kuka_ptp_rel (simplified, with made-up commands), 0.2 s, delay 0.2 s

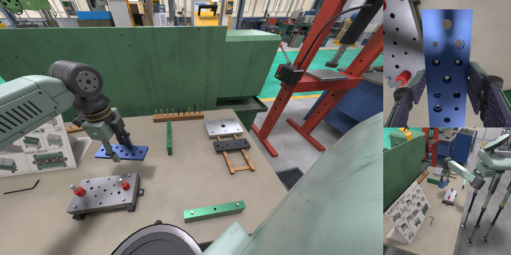R joints -67 113 68 120 58 96 -110, 590 -4 149, 0 0 -100, 78 -63 0, 56. Torso joints 618. Base. Camera 225 -48 504, 61 -42 -67, -57 -82 0

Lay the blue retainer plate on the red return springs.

PTP_REL {A1 0.21, A2 -1.16, A3 -0.60, A4 -0.45, A5 1.11, A6 1.46, A7 -1.95}
GRIP(45.9)
